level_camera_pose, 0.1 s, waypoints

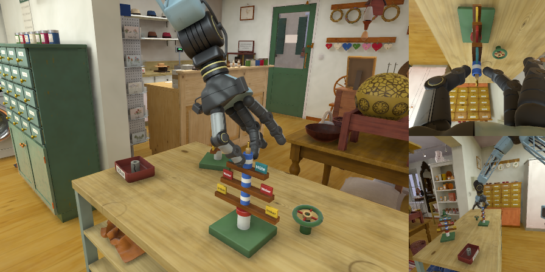R 93 220 563, 37 87 -32, 71 -4 71, 26, tips 0 -26 176, 30 105 171, 0 23 178, -30 97 175. Camera 431, 0 31 95, 100 -1 0
R523555391537587468571496571026t500500500i500500500m500500500r500500500

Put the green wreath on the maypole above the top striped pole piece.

R523555391537587468570496571032t500497500i500515489m500503500r500519489
